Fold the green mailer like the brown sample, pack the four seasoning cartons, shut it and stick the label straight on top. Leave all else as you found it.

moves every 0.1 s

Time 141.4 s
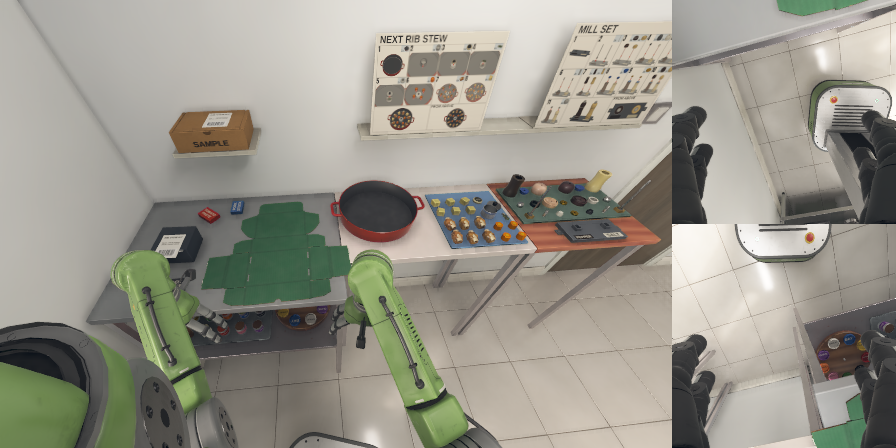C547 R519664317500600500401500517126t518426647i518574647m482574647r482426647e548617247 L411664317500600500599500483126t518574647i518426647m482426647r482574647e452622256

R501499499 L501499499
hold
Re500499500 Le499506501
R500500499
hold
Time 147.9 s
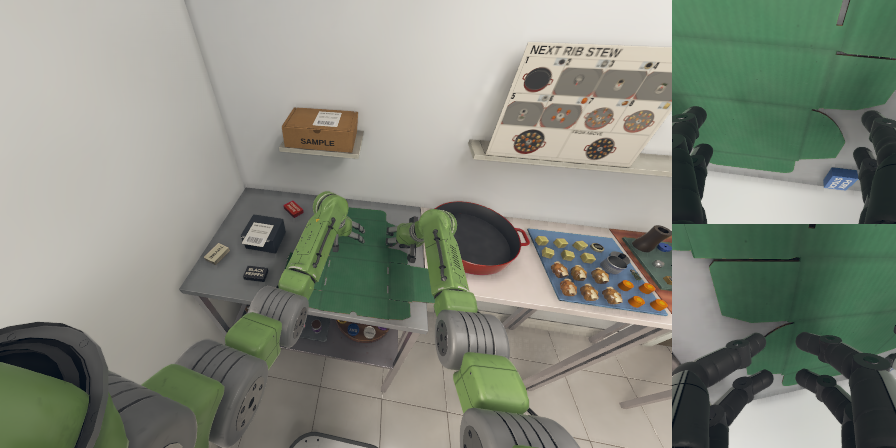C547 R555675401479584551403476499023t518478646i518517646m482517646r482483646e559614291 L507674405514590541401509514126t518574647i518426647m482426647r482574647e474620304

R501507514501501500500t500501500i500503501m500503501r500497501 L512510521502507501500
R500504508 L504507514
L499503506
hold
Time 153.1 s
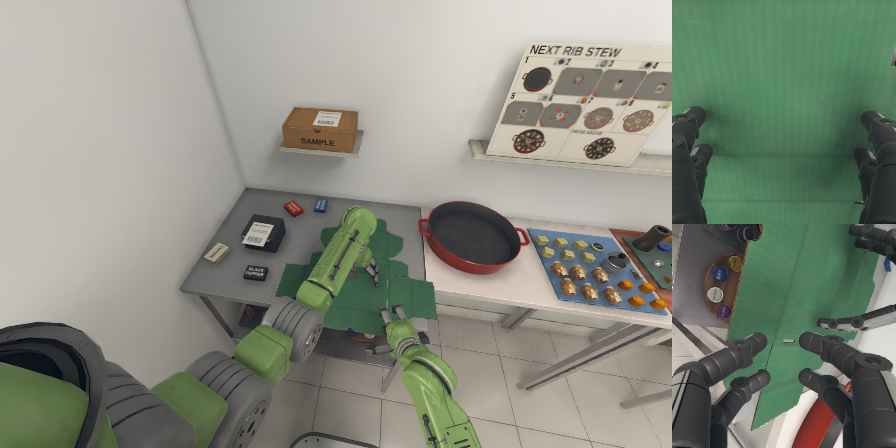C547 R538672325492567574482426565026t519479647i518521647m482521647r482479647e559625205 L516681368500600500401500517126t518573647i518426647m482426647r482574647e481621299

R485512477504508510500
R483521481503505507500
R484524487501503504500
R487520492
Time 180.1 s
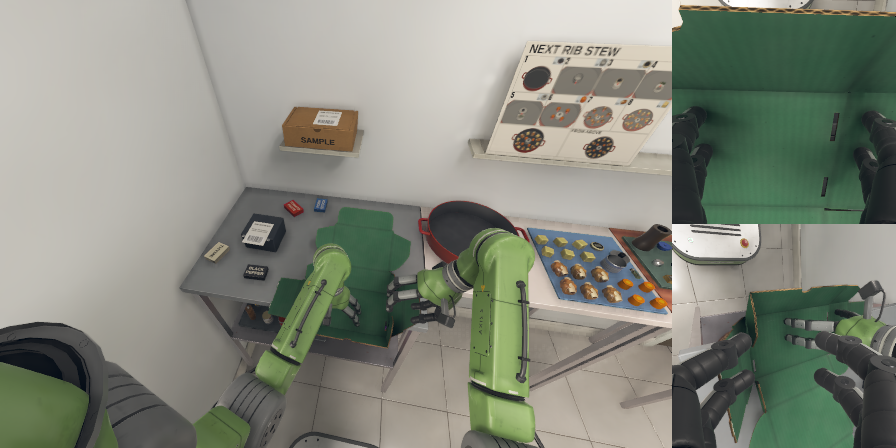C546 R542641322453588506414453518053t519465647i518534647m482535647r482464647e556613248 L499682337500600501402500517126t518574646i518426647m482426646r482574646e465634269

R499497502500500498500 Lt500496502
hold
R500500501 Lr500494503
Lr500493502
L498509498t500493500i500508500m500508500r500491500
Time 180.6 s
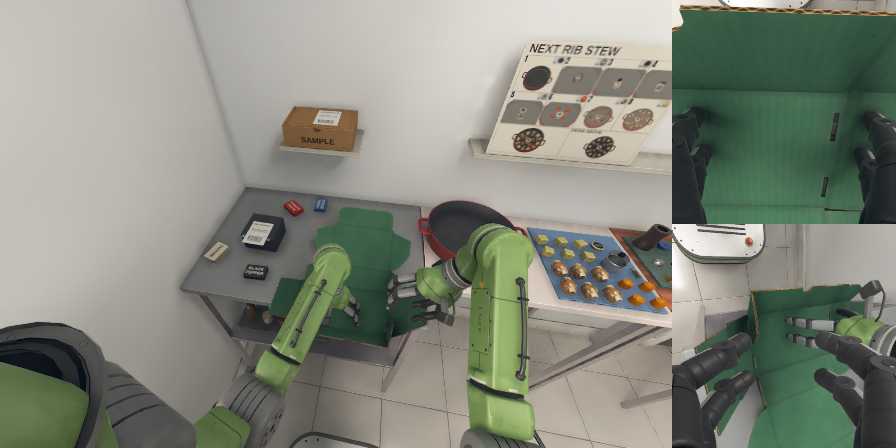C546 R542640322455589506413454518053t519465647i518534647m482535647r482465647e556612248 L499682337500600501402500517126t518574647i518426647m482426646r482574647e465634269

L498504498t500488500i500512500m500513500r500488500
L499492499498498500500i500513500r500487500
R499500500 L499478499499497500500t500487501i500515501m500515501r500485501
L498468500500492499500t500492500i500513500m500513500r500487500
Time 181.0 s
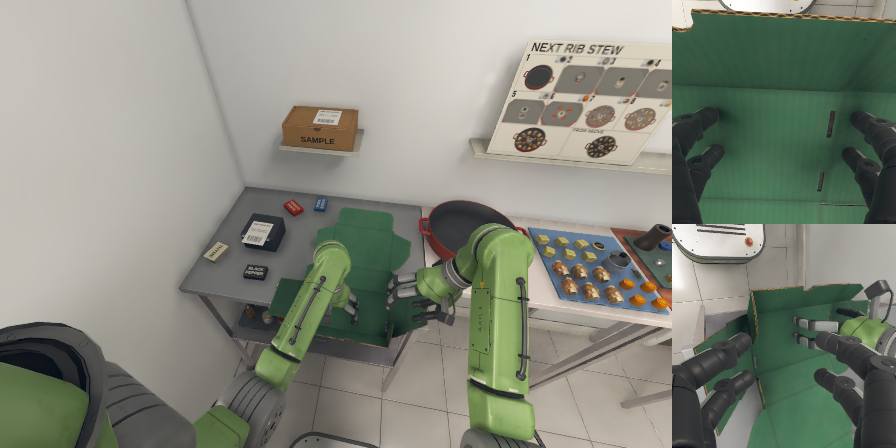C547 R542640321455589505413454518053t519465647i518534647m482535647r482465647e556612247 L499678336500600500401500515108t518562647i518438646m482438646r482561646e466632268

L496466499500487500500t500494499i500513500m500513500r500487500
L494471498500482500500t500496500i500513500m500513500r500487500
L492476498500481501500t500495500i500513500m500513500r500487500
L489485497500480502500t500493500i500513500m500513500r500487500
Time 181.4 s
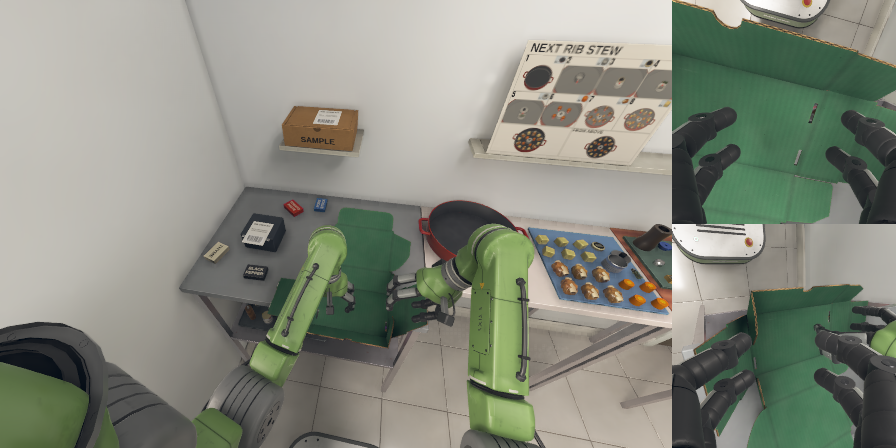C547 R541640321455589506413454518053t519465647i518534647m482535647r482465647e556612247 L497666336500600500400500493086t518555647i518454646m482454646r482545646e465626269

L486493496501480503500t500491500i500511500m500511500r500494500
L484498494501481503500t500490500i500505500m500505500r500495500
L484499493501481503500t500490500i500504500m500504500r500496500
R496502501500500498500 L483499493501481504500t500490500
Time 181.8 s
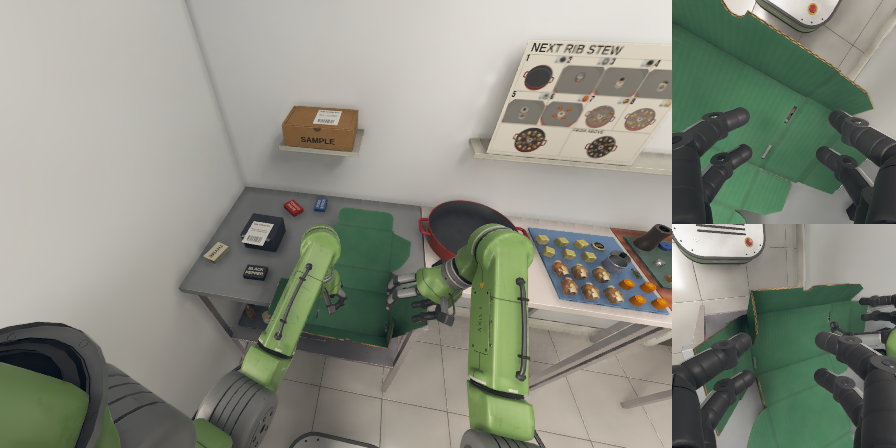C547 R542640321455589505413454518053t519465647i518534647m482535647r482465647e556612247 L491664334496600501406496465065t518544647i518463646m482463646r482537646e463623266

R491505505500500495500 L483499493501481504500t500499500i500503500m500503500e495491491
R483510512499499490500 L483499494501481504500t500490499i500518497m500517497r500482497
R476514518499499485500 L484499495501480504500t500497500i500501500m500500501r500499500
R472520520499499482500 L484500494501480503500t500493499i500506499m500506499r500494499
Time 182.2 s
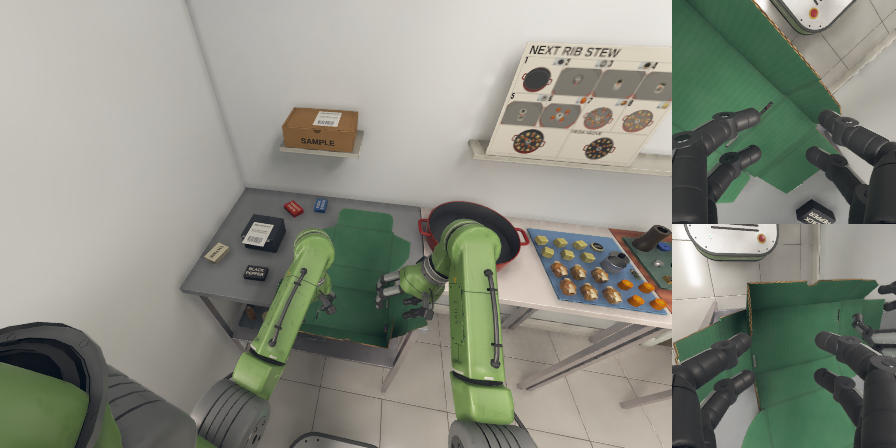C547 R536645326467594504407466517053t519465647i518534647m482535647r482465647e554615253 L484665332490600500420492441045t518535646i518474645m482473645r482527645e461621263

R471523519499499482500e484504520 L483499494501481503500t500500501i500492501m500492501r500508501e497498496
R474530514499500483500e483506516 L483499494501481504500i500494501r500506501e496495494
R479537508499500483500 L484498494501481504500e497494495
R485545503499500487500 L484498493501480504500
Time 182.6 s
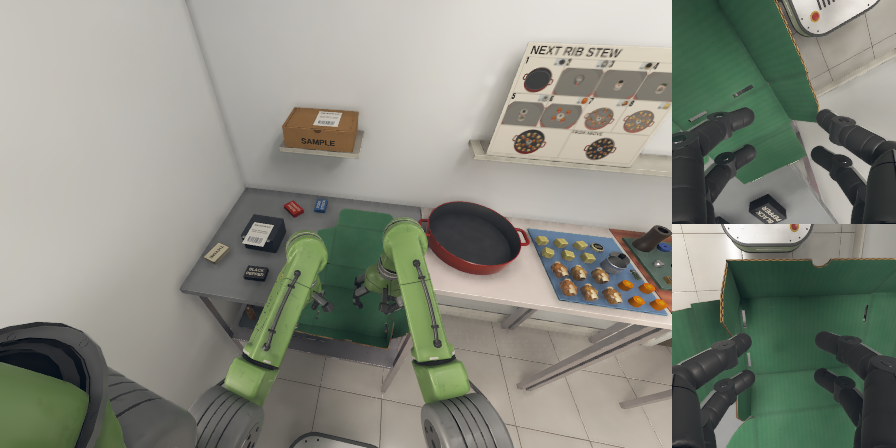C547 R526657332491600501402491517053t519465647i518534647m482535647r482465647e548618259 L477664329486599498440490421053t518535647i518466646m482466646r482534646e460619260

R490548500499500491500 L484499493501481504500
R496546500500500495500 L484498494502481503500
R499543499 L484499494502481503500
R501534499 L485502494501481503500
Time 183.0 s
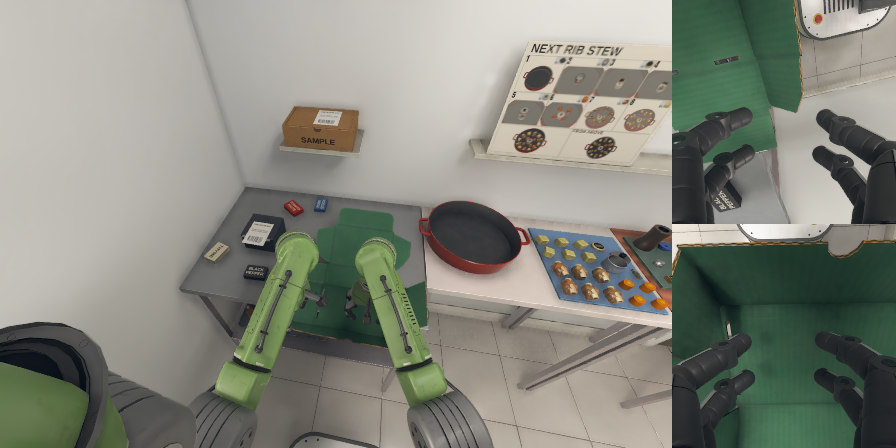C547 R524676333500600499401500517053t519465647i518534647m482535647r482465647e545626260 L470663327482598496464490407054t518535647i518465647m482466646r482535647e459617257

R501525498 L487507494500483503500
R501517499 L490519494500488503500
R500513499 L494532495501494502500
R501514498i500501500 L498535497
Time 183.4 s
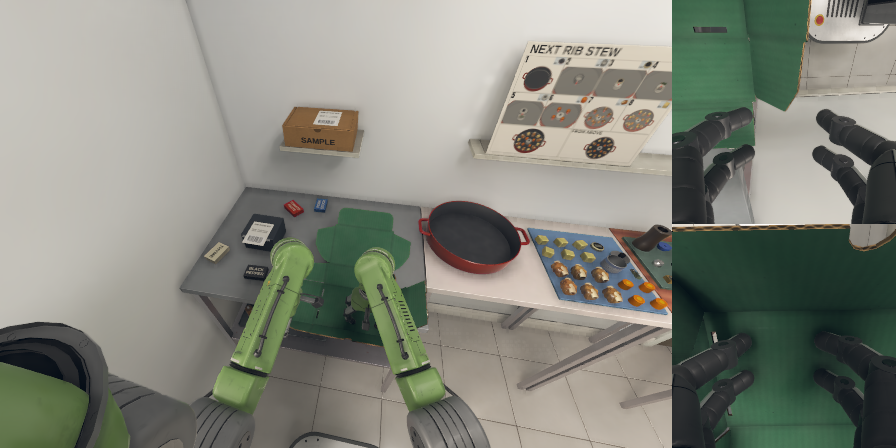C546 R523682334500600501401500517053t519465646i518534646m482535646r482464646e545629260 L466671326480598493482489402054t518535647i518465647m482465646r482535647e458619257

R501516498 L500529499
Ri500502501r500502501 L503517504
L505509510500500499500
R502516498i500503501r500503501 L508503520500500496500
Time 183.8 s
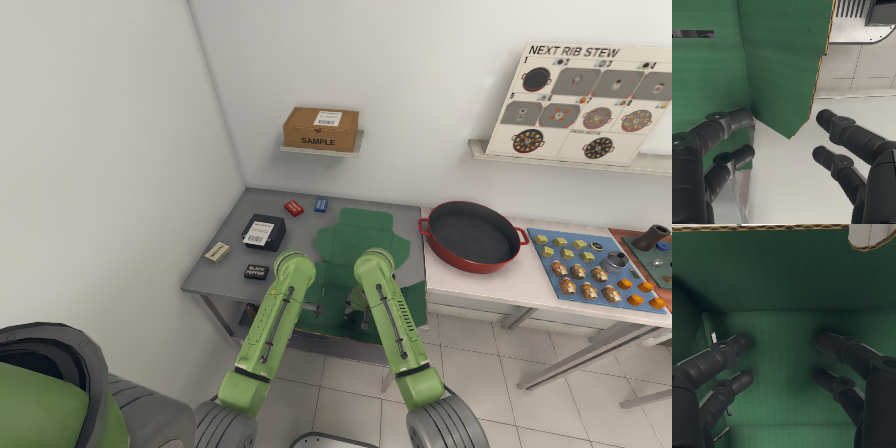C546 R523682335500600502401500517053t519465646i518533646m482534646r482463646e546629261 L467679327480598493482490402054t518535647i518465647m482465646r482535647e459623258

Rm500501501 L509502528500499493500
Rt499500501i500503502r500504502 L509501533501499489500
Rt499500501i500503502 L509501533502499485500t500500499
Ri500504502 L510500530502499482500
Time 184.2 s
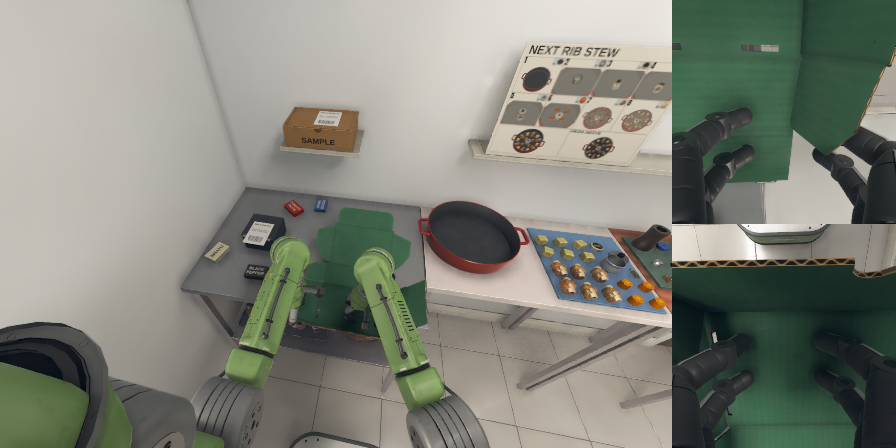C546 R524682335500600502401500517053t519465647i518534646m482535646r482464646e545629261 L471680339494600494482493402054t518536647i518465647m482465646r482535647e460622268

Rm500501501r500504501 L513499526502499482500
Ri500504502 L518496522501499482500t500498500e498501515
L523494518500500484500e499500513
Rr500505501 L527494511499500486500e500499509
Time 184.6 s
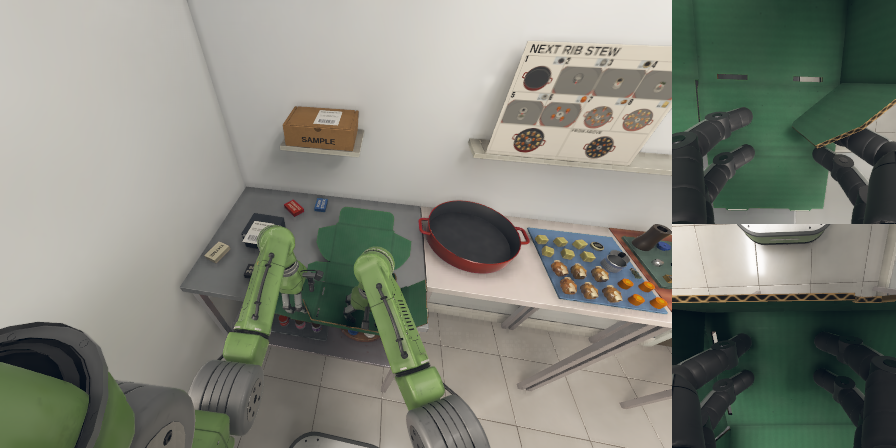C546 R524681335500600502402500517053t518465647i518534646m482535646r482464647e546629261 L478677347519598495482499402055t518536647i518465647m482465646r482535647e459622274

Ri500505502 L530494504499500489500
L529497496499499491500t501497500
L526499490499500493500t501497500
Rm500501501r500505501 L520503485499500495500
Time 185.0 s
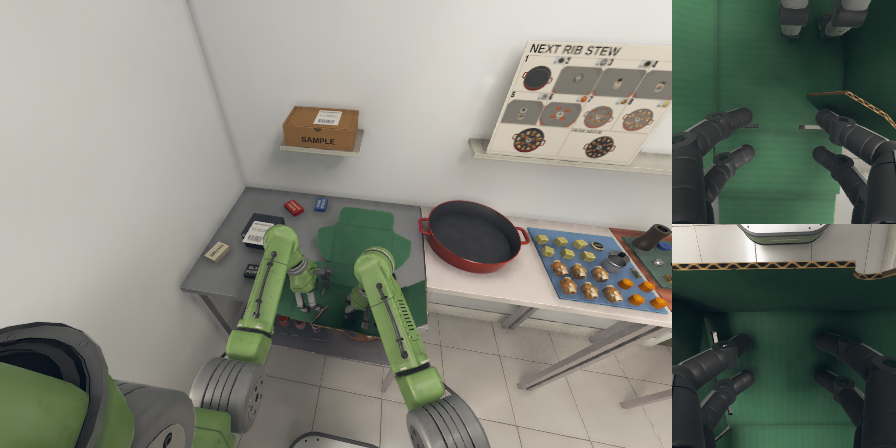C546 R524681334500600501402500517053t518465647i518534646m482535646r482464647e545629261 L489676346532595495482500402052t519534647i518465647m482465646r482535647e459621274

Ri500505502 L515504484499500496500
Rr500505501 L509504488t500501500
Ri500506502
Rm500501501r500506501 L501502500t500502500
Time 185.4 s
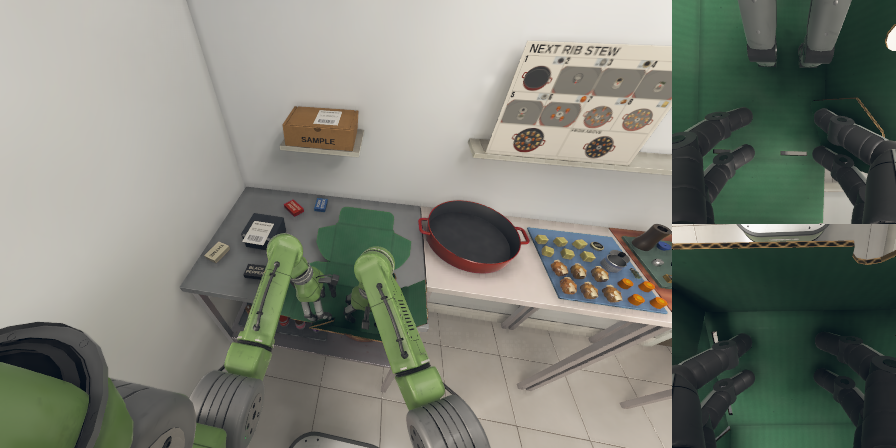C546 R524681335500600502402500517053t518466647i518534646m482535647r482464647e545629261 L494676340535593494482501402051t519533647i518465647m482465646r482535647e459622269

Rt500499500 Lt500502500
Ri500506503 Lt500503500
Rt500498500 L500501501
L501503495t499502500
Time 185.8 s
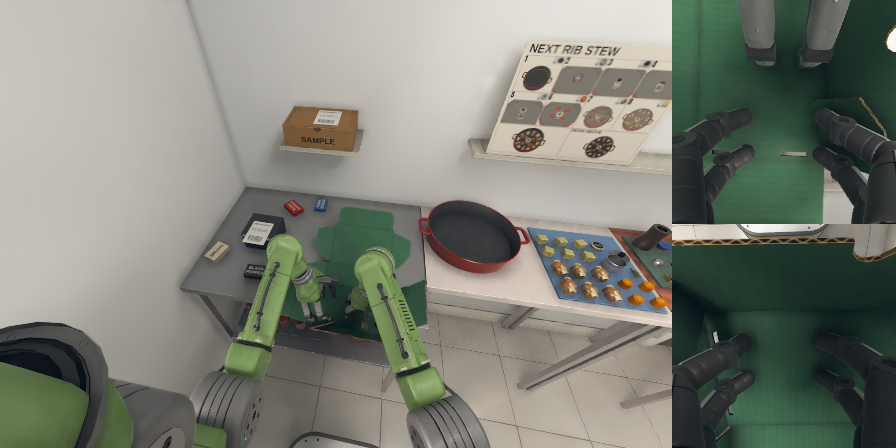C546 R524681335500600502402499517053t518465647i518534647m482535647r482465647e545629261 L494677340535593494482500402053t519534646i518465647m482465646r482535647e459622269

Rt500499500 L502505490t499502500
L502505490
Rt500501500i500507502 L501503495
L499501504t501500500
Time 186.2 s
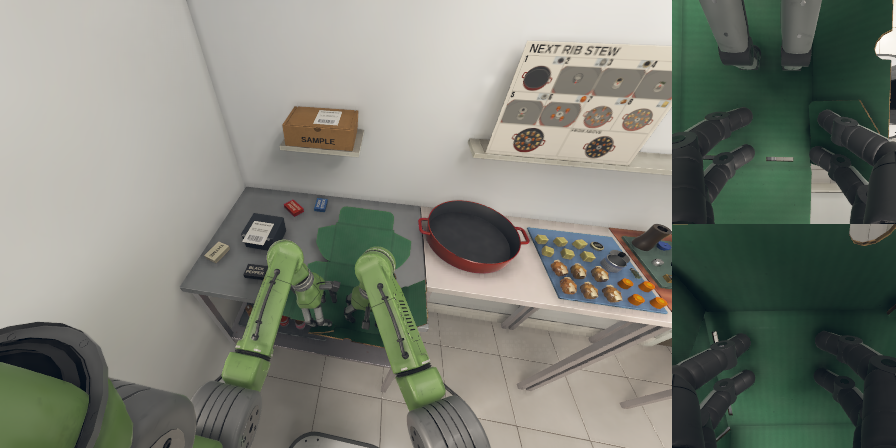C546 R524681335500600502401499517054t518464647i518534647m482535647r482465647e546629261 L494678336535593494482501402055t518536646i518465647m482465646r482532646e459623265

L495499515r500504501
L488497527500500502500t500499500r500504501
L480496533500500503500r500501500
L469497533501500505500
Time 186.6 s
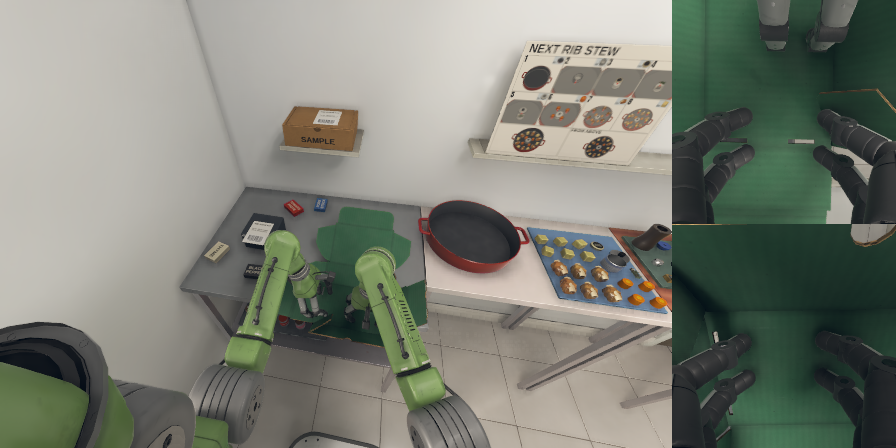C546 R524681335499600502401499517054t518465647i518535647m482536647r482465647e545629261 L490676345533594494482500402054t518535646i518465647m482465646r482536647e459621273

Rm500500499 L460500528501500506500
Ri500507501r500506500 L454502521499500507500
L453503519496500508500
L463505524494500509500
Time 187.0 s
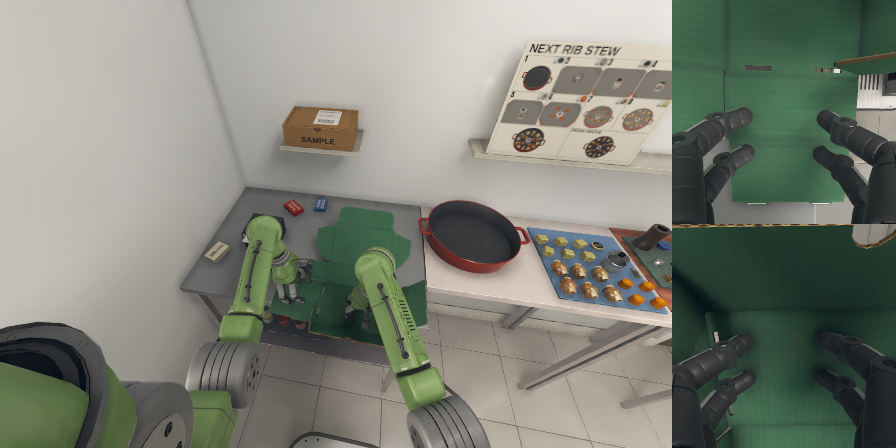C546 R524681335500600502401500517054t518465647i518535646m482535646r482465646e545629261 L471676353525597492482497402054t518535646i518465647m482465646r482535647e456619282

Rr500505501 L476504531492500508500
Rt500499500m500499501 L492503538490500507500
L504502541490500506500
L514501534492500504500
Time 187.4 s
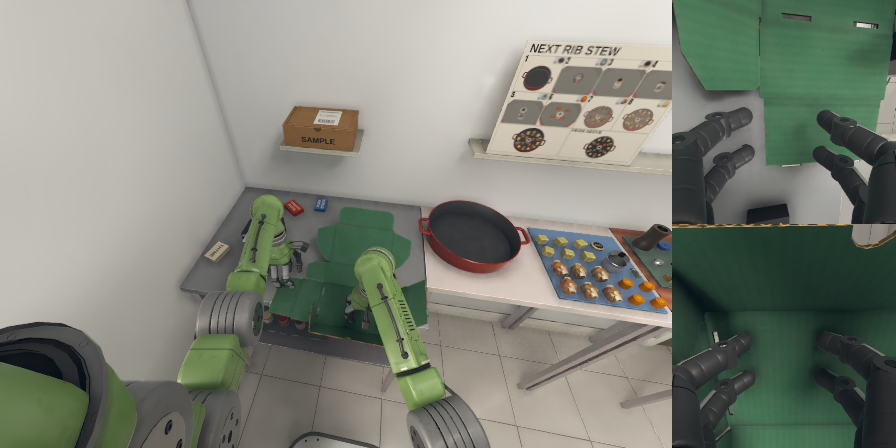C546 R524681334500600502401500517054t518465646i518535646m482535646r482465646e546629261 L466678367516596479482481403054t518535646i518465647m482465646r482535647e456610304

L522502521495500503500
Ri500507503 L524503502
L518503485503500500500
L509502473507500499500
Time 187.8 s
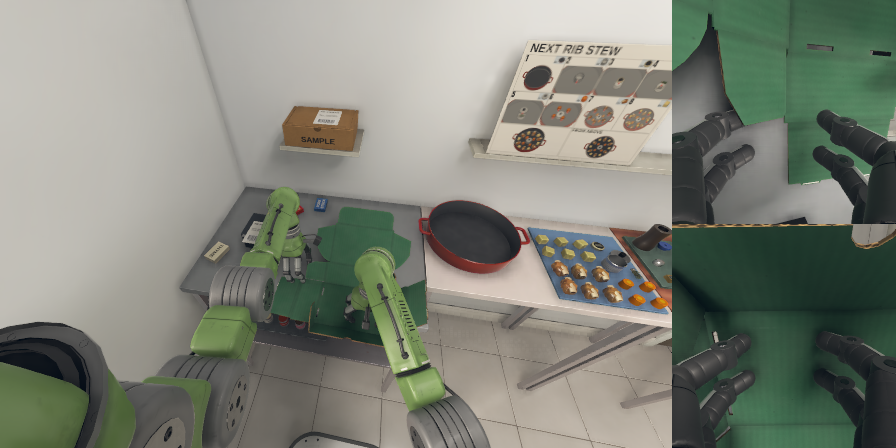C546 R523681334500600501401500517054t518465646i518535646m482535647r482465646e545629260 L473678368513596475483478404054t518535646i518465647m482465646r482535647e460607308

L502502467509500498500
L501502465509501497500i500503500
Re501504497 L505503464509501496500i500506500e496524444
L511498469508500495500i500506500
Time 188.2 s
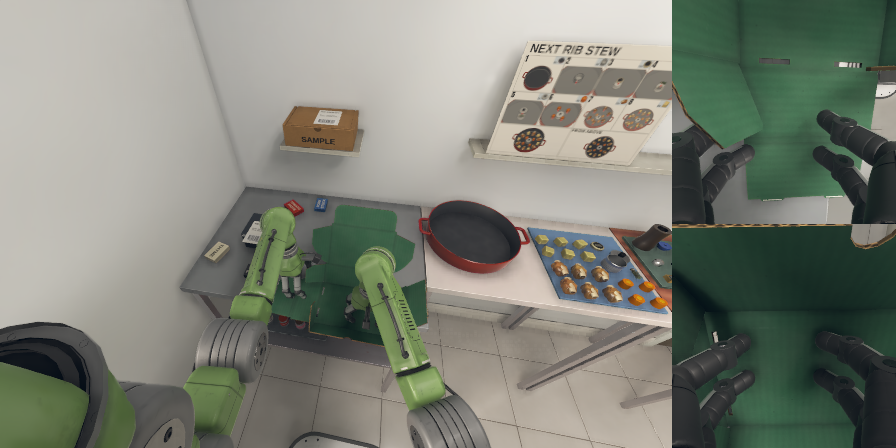C546 R524681335500600501401499517054t518465646i518535646m482535647r482465646e546628261 L475678356517598490483493402058t518535646i518461647m482465646r482535647e459617286

Rr500506501 L517495474506500493500i500506500
L523494482503500492500i500507500
L527495490500501491500
L529497497498501492500i500506499
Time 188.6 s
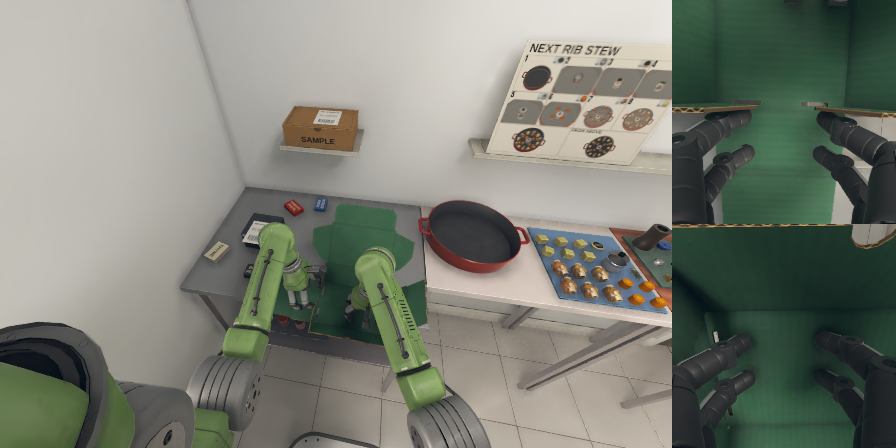C546 R524681335500600502401499517054t518465646i518535647m482535647r482465646e546628261 L484675347527596496483501402053t518535646i518466647m482465646r482535647e459619274

L528500504498500493500
L525503510499500495500
Rt500501500 L521505514499500496500i500499500
Ri500508502 L516507515
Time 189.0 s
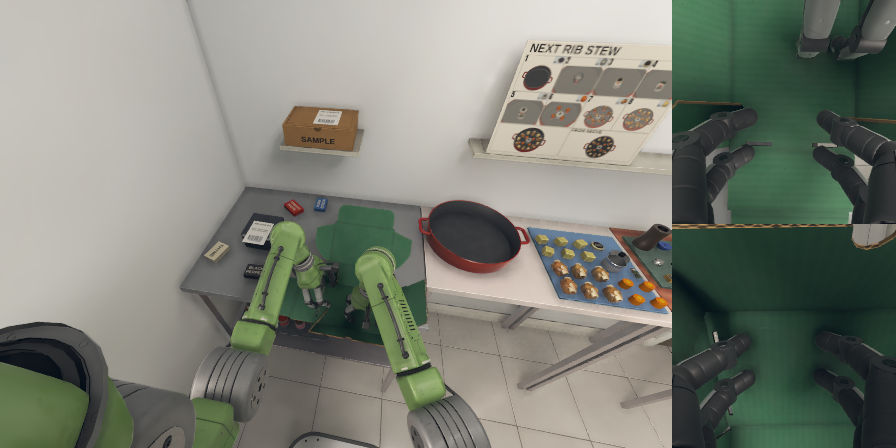C546 R524681335499600502401499517054t518465646i518535647m482535647r482465646e545628261 L494676350534594494482500402049t518535646i518470646m482465646r482535647e461619278

L512507515i500497501
Rm500500499 L508507513500500499500i500496501
L504505511i500495501
L501501505
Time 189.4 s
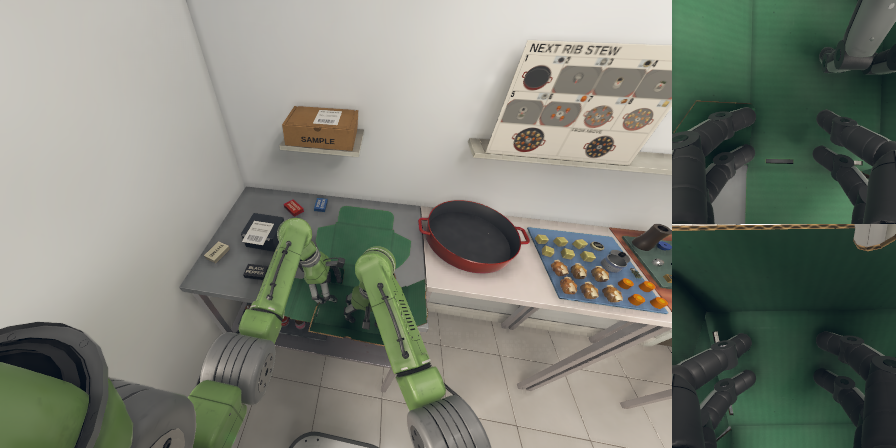C546 R524681335500600502401499517054t518465646i518535646m482535646r482465646e545628261 L498678355536593493482500402052t518535646i518467647m482466646r482535647e462619283

Ri500507502 L499495499
L497487492
L495477487
Rm500500501r500504502 L493469486
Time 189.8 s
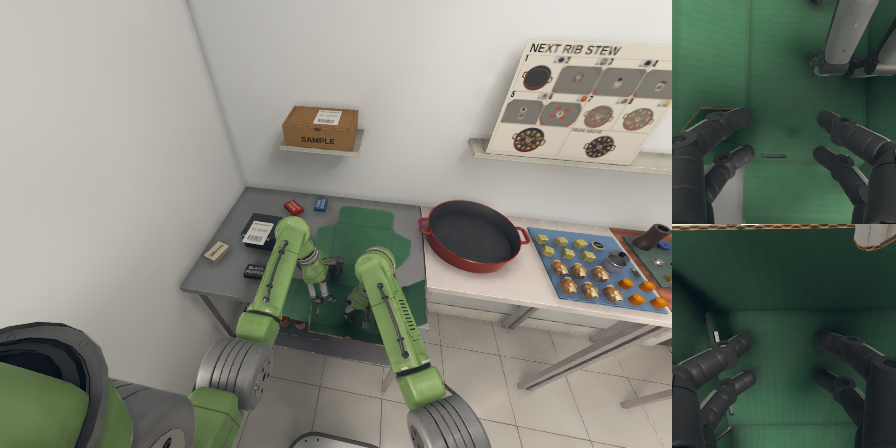C546 R524681334500600501401499517054t518465646i518536646m482535646r482466646e545628261 L497672351536593494482501402054t518535646i518465647m482466646r482535647e461617280

L491464488
Rt500500501 L491468491
L493476495
Ri500506502 L496487498
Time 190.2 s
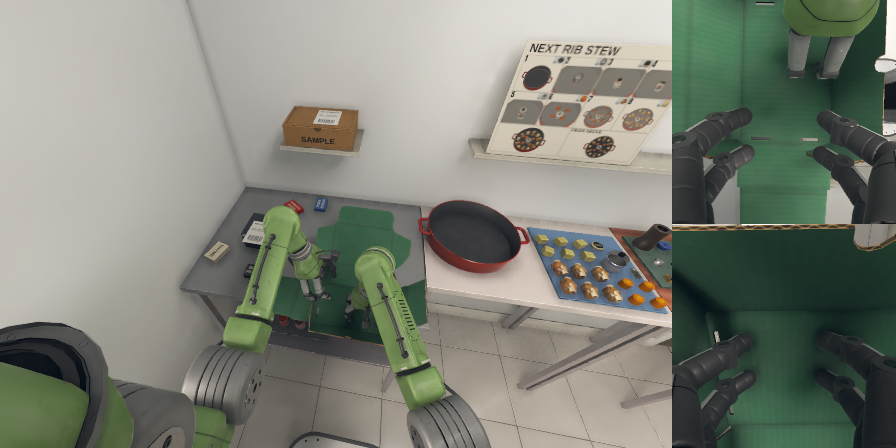C546 R524681335500600502401500517054t518466647i518536646m482535647r482466647e545628261 L494659347536593495483501402054t518535646i518465647m482465646r482535647e460612276

Rt500499500 L498495501
hold
Rr500503501
hold
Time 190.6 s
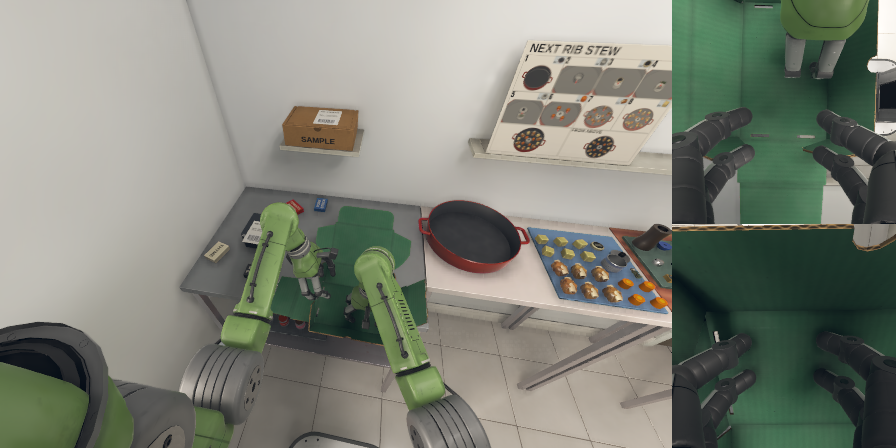C546 R524681335500600502401500517054t518465647i518535646m482535647r482465647e545628261 L493658347536593494482500402054t518535646i518465647m482465646r482535647e460611276

hold
hold
L501502504
Rt500499499
Rm500500499 L501502504
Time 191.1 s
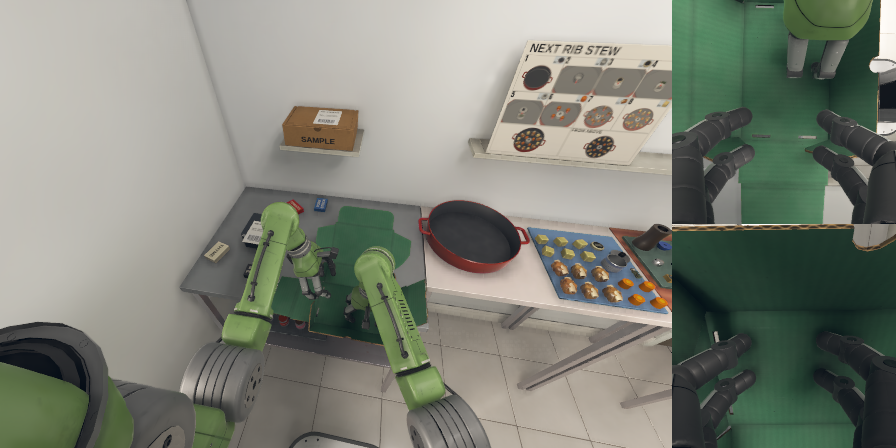C546 R524681335500600502401500517055t518465646i518535646m482535647r482465647e545628261 L493658347536593494482500402054t518535646i518465647m482465646r482535647e460611276

Rr500503501
Rt500501500
Ri500506503
Rm500500501r500503501 Lt500503501i500497500m500497501r500502500
Lt500519502i500482501m500481502r500518501
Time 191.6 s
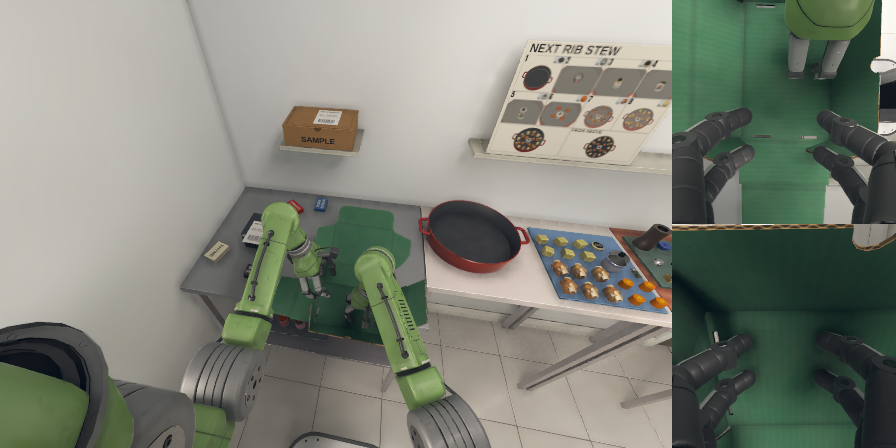C546 R524681335500600502401500517054t518465646i518535647m482535646r482465647e545628261 L494658347536593494482500402055t518535647i518464647m482465646r482535647e460611277

Rr500503501 Lt500542496i500457496m500461497r500539497
Lt500556484i500447487m500444486r500556486
Lt500547479i500453482m500450480r500550481
Ri500507502 Li500469483m500467483r500533483
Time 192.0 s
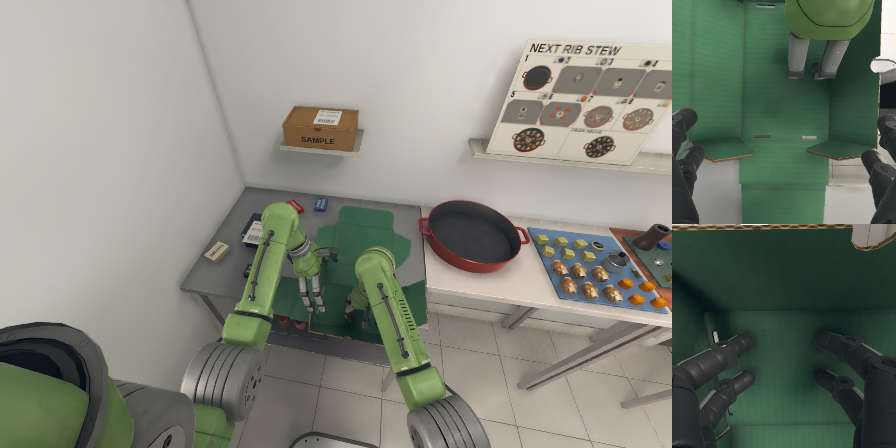C546 R524681335500600502401499517053t518465646i518535647m482535647r482465646e545628261 L494658347536593494482500402126t518591635i518414639m482412638r482588638e460611277

hold
Lr500505496
Lt500506494
L499501502
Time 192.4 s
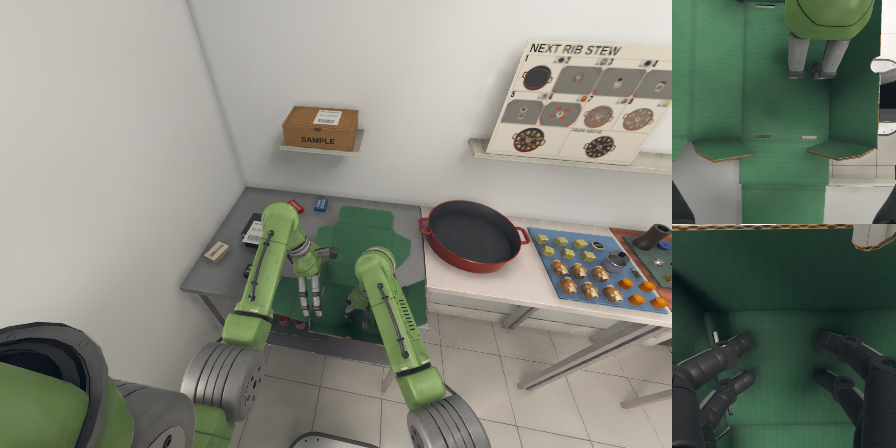C546 R524681335499600502401499517053t518465646i518535647m482535647r482465646e545628261 L494658347536593494482500402126t518601628i518398629m482397628r482602629e460611277

R500517496502500499500 L494501504499501498500
R500517496506500498500m500501500 L486502508498502495500
R500517495509500498500e502509486 L474503515495504491500e490499520
R500517496510500498500r500503501 L465504520494506488500
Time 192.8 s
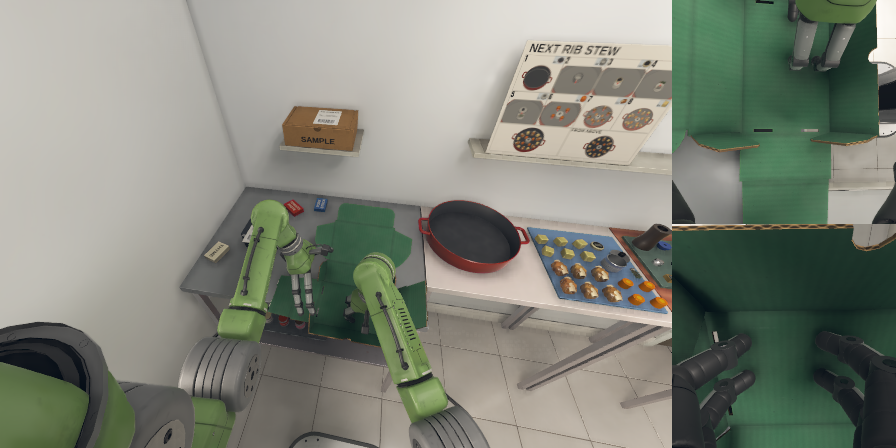C546 R523681335501599510401499517053t518465646i518535647m482535647r482465646e546630257 L488658350542590490479498402126t518601627i518398629m482397628r482601629e458611281

R500517496511500497500i500507502 L462507523493507485500
R500517497511500497500 L465513521493506485500
R500517498509500498500 L476524516493506485500
R501517498508500498500 L488535511493506486500
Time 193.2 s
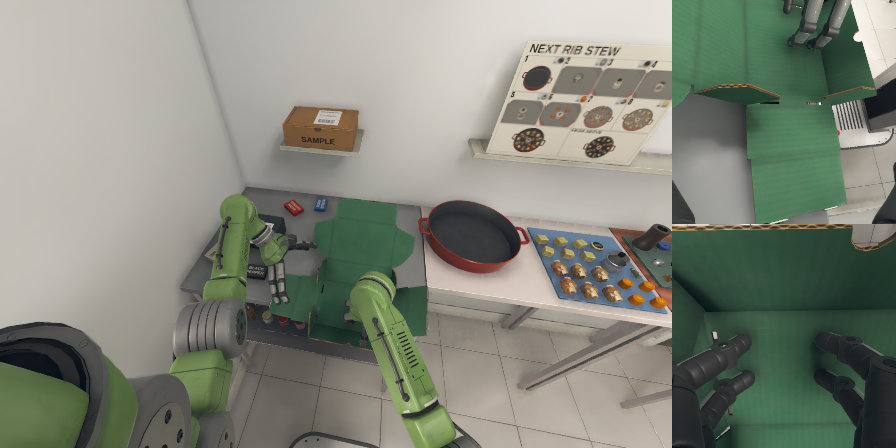C546 R523681334504596527401499517053t518465646i518534646m482535647r482464646e549634247 L475663357558578477469495405126t518601627i518398629m482397628r482601629e450608296

R501516499507500498500i500508502 L496534508495505489500
R502516500505500499500 L501526505496503492500
R502516500m500500499 L515518497496501490500
Rm500499500 L530513490494499486500
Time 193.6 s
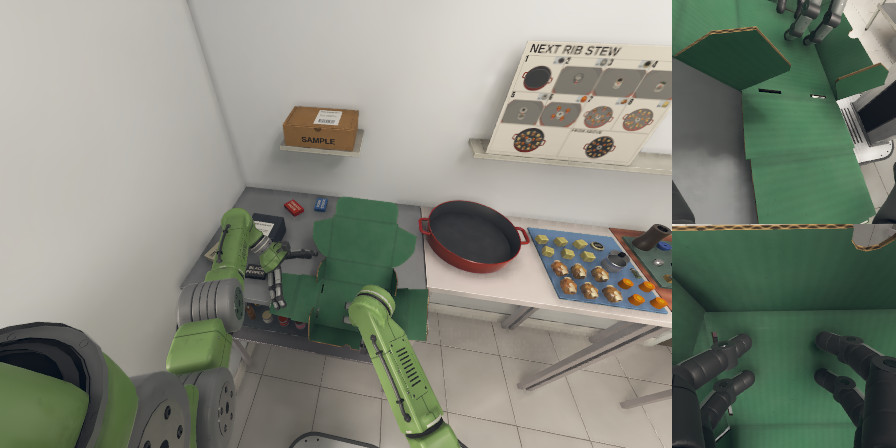C546 R524681333505593536401499517053t518466646i518535646m482535646r482465646e550635242 L476674357569565468463493407126t518601627i518398629m482397628r482601629e446610306

Rt500499501m500499500e500501500 L536510488494498485500e506517496
Re500500500 L533507489495498486500e507518495
R501516502495500500500i500508503r500504502 L522506489496499489500e504514493
R501516502491500501500e496502514 L510505489498499491500e501505497
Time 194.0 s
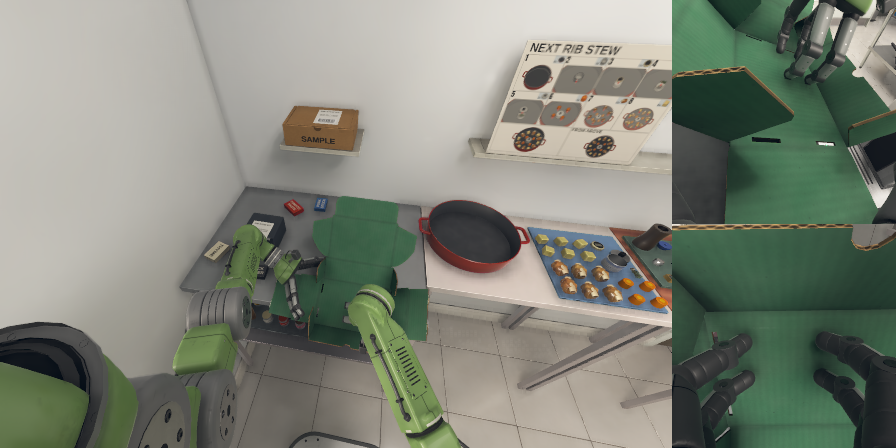C546 R523681333505594534401500517053t518466647i518535646m482535646r482465646e550634243 L489675352580548465463494407126t518601628i518398629m482397628r482601629e449616304

R502516503485500502500 L502507490500499493500e498508491
R502516503481500503500t500499500i500509502 L499509491502500494500
R502517503480500504500 L499511493505500495500
R501517502481500503500 L499511495507500495500
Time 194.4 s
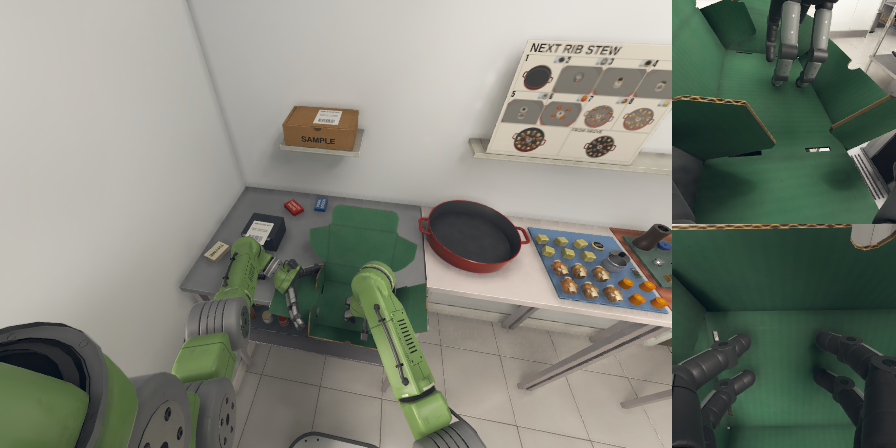C546 R524681334502599514401500517054t518465647i518535647m482535646r482465646e547631254 L489678347584542467464500407126t518601628i518398629m482397628r482601629e448619300

R501517500486500502500 L500510495509499496500
R501517499491500502500m500500501 L502508496509496497500
L505505495507493498500
L507502496503491499500
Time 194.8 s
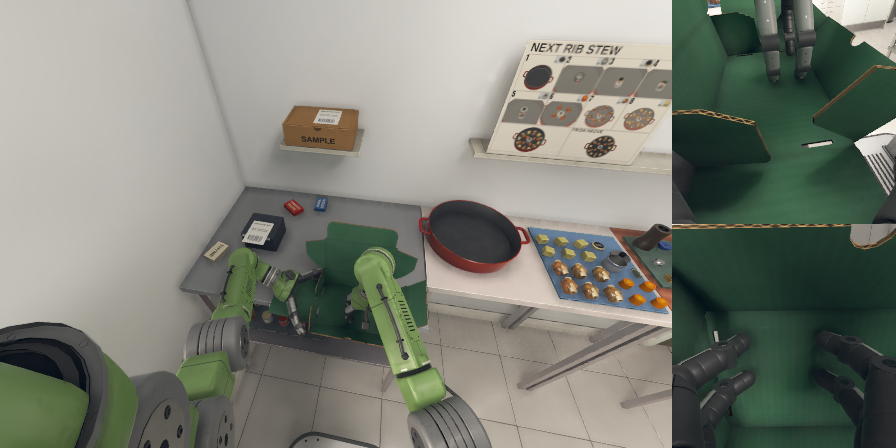C546 R524681334500600502401500517054t518465647i518535647m482535646r482465646e546628260 L490682345588541476469511406126t518601628i518398629m482397628r482601629e449624291

Rm500501501 L509499497500489499500
L509499498499489499500
L506499498500493499500
Lt501500500
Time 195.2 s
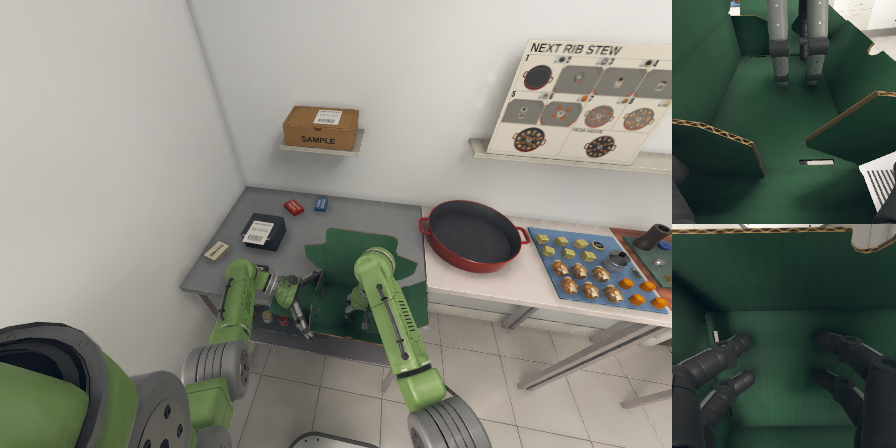C546 R524681334500600503401500517054t518465647i518535647m482535646r482465646e546628260 L493681344591540487482510402126t518601627i518398628m482397628r482601629e450628283

hold
hold
L502499502500500500500m500506504r500494504
L502499503499500499500m500512508r500488508
